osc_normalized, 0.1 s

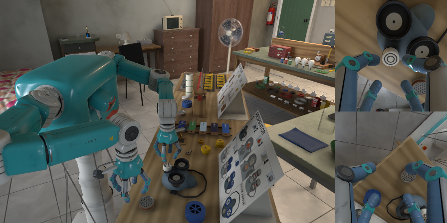R 342 -367 192, -1 1 -100, 0 100 1, 60, tips 0 -38 124, 36 0 124, 0 36 124, -36 0 123. L 414 -104 127, -1 -1 -100, 98 -17 -1, 47, tips 0 30 123, 30 0 123, 0 -30 123, -30 0 123. Base. Camera 535 -865 707, -14 89 -44, 99 14 -2

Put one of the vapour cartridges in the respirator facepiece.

[0.005, 0.109, -0.091, 0.000, -0.006, 0.000, -0.13, 0.000, 0.000, 0.000, 0.000, 0.000, 0.000, 0.000, 0.000, 0.000, 0.000, 0.000, 0.000, -0.001, 0.012, 0.146, 0.000, 0.000, 0.000, 0.26, 0.000, 0.000, 0.000, 0.000, 0.000, 0.000, 0.000, 0.000, 0.000, 0.000, 0.000, 0.000, 0.000, 0.000, 0.000]
